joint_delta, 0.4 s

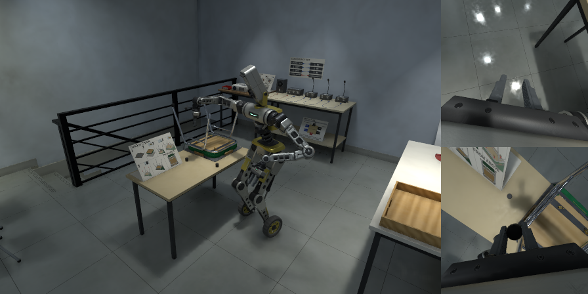R joints 76 90 -67 105 -92 92 37, 376 -475 967, 12 -5 -99, -38 -93 0, 29. L joints -22 55 -19 128 -164 56 41, 329 268 720, 52 -7 -85, -14 -99 0, 34. Torso joints 373. Base. Camera 1430 1507 1720, -51 -76 -40, -83 56 0

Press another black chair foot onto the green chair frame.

R599645549616649571259471 B500500500
